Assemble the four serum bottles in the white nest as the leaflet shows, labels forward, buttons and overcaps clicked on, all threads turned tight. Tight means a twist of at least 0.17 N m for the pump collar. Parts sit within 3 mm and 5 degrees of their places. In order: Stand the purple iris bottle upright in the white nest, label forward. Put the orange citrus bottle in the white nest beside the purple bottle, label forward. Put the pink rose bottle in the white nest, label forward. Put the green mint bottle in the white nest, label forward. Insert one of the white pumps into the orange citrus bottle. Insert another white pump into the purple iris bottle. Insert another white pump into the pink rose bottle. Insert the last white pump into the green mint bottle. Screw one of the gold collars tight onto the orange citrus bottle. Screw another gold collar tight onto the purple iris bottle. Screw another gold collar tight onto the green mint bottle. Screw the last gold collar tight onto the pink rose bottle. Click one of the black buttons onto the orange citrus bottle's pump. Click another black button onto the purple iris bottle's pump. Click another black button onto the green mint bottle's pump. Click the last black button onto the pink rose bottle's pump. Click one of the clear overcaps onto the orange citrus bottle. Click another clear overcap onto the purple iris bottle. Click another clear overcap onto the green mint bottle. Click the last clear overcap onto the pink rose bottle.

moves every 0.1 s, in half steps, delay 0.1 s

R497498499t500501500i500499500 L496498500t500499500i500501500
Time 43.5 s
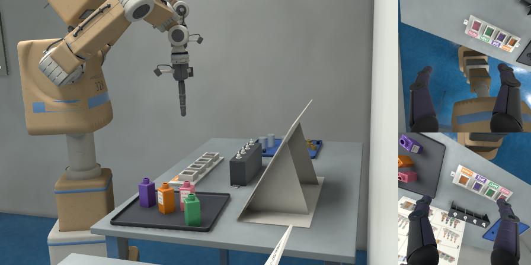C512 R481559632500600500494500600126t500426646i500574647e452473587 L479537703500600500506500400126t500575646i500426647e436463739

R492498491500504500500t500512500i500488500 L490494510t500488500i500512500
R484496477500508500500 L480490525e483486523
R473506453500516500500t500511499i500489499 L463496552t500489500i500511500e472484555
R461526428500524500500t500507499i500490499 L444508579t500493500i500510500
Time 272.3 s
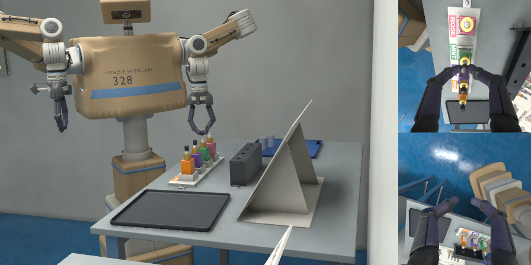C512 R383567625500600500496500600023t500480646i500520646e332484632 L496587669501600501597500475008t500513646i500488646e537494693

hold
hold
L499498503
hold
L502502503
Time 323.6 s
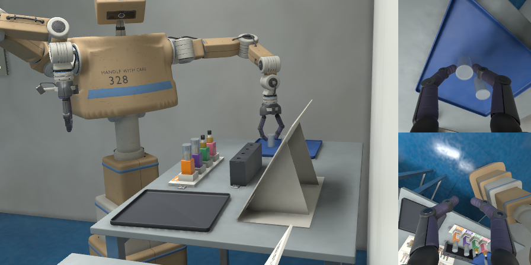C512 R389567624500600500482500598023t500480646i500520646e337484622 L568611736500600500597500524028t500522647i500477647e550516780

Lt500488495i500519492
Lt500487495i500519493
hold
hold
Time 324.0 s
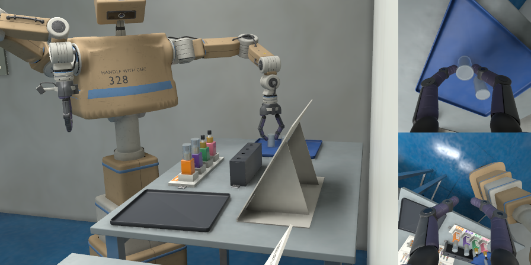C512 R389567624500600500482500598023t500480646i500520646e337484622 L568611736500600500597500524026t500522646i500479646e550516780

L489476493
L477456481
L454440460
L430434439
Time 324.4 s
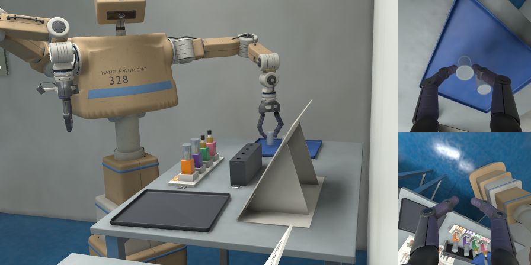C512 R389567624500600500482500598023t500480646i500520646e337484622 L566606734500600500597500524026t500522646i500479646e550514779

L415434425e510464437
L412440419e508448422
L407444415e502440407
L404448414e493440396
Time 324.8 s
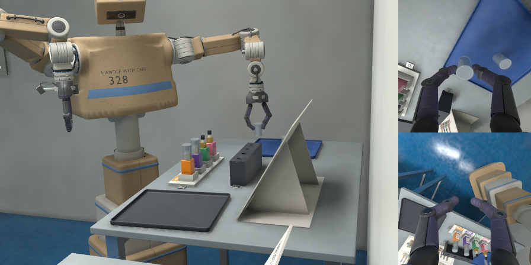C512 R389567624500600500482500598023t500480646i500520646e337484622 L549593717501600500597499524026t500522646i500479646e551505765

L404454414e484444392
L403456413
L404460414e466458393
L403462413e450452390
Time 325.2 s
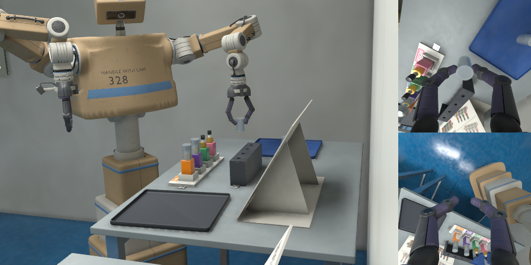C512 R389567624500600500482500598023t500480646i500520646e337484622 L531585702501600500597499524026t500522646i500479646e548496748

L402466411e440458392
L401472412e434472397
L404480414e433488405
L413488421e432496415
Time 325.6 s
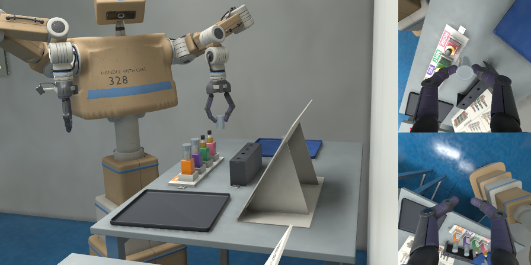C512 R389567624500600500482500598023t500480646i500520646e337484622 L508578680501600501597499524026t500522646i500479646e532487720

L435502443
L458512464
L483510487
L497504499
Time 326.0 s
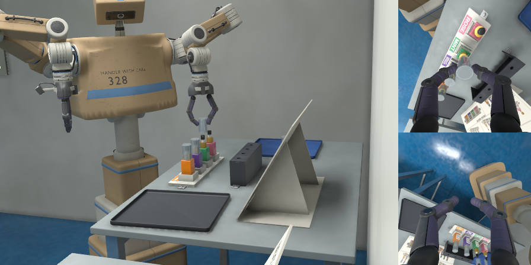C512 R388567624500600500482500598023t500480646i500520646e337484622 L496579669501600501597499524026t500522646i500479646e524488710

hold
hold
L499498503
hold
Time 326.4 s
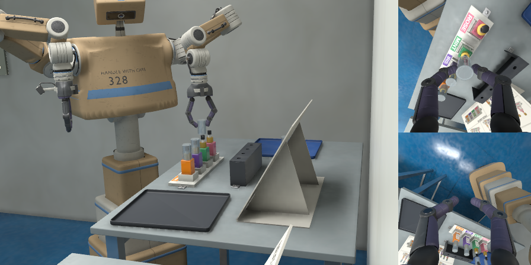C512 R389567624500600500482500598023t500480646i500520646e337484622 L496579669500600500597500524026t500522646i500479646e524489710

L500498504
L503498505
L503498505
hold
